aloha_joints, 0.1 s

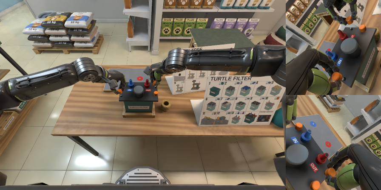R joints 97 32 -109 100 60 -51 61, 539 -64 227, -1 0 -100, 92 38 -1, 15, tips 15 29 125, 24 58 125, 6 60 125, -10 41 59, -21 41 53. L joints 73 48 -81 111 59 -58 32, 493 118 216, -1 0 -100, -82 57 0, 15, tips 15 -30 124, 24 -61 125, 6 -59 125, -10 -41 61, -21 -40 55. Torso joints 471. Base. Head 0 52. Camera 100 0 682, 61 0 -79, 0 -100 0
[1.273, 0.833, -1.416, 1.932, 1.036, -1.008, 0.566, 0.16, 0.015, -0.030, 0.124, 0.024, -0.061, 0.125, 0.006, -0.059, 0.125, -0.010, -0.041, 0.061, -0.021, -0.040, 0.055, 1.689, 0.552, -1.902, 1.750, 1.050, -0.888, 1.059, 0.16, 0.015, 0.029, 0.125, 0.024, 0.058, 0.125, 0.006, 0.060, 0.125, -0.010, 0.041, 0.059, -0.021, 0.041, 0.053, 0.471, 0.000, 0.000, 0.000, 0.000, 0.909]

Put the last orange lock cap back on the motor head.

[1.273, 0.828, -1.416, 1.929, 1.032, -1.008, 0.569, 0.00, 0.015, -0.034, 0.123, 0.024, -0.059, 0.125, 0.006, -0.057, 0.124, -0.010, -0.041, 0.061, -0.021, -0.040, 0.055, 1.676, 0.546, -1.900, 1.692, 1.072, -0.859, 1.006, 0.00, 0.016, 0.036, 0.123, 0.024, 0.055, 0.124, 0.006, 0.057, 0.124, -0.010, 0.040, 0.060, -0.021, 0.040, 0.054, 0.471, 0.000, 0.000, 0.000, 0.000, 0.908]
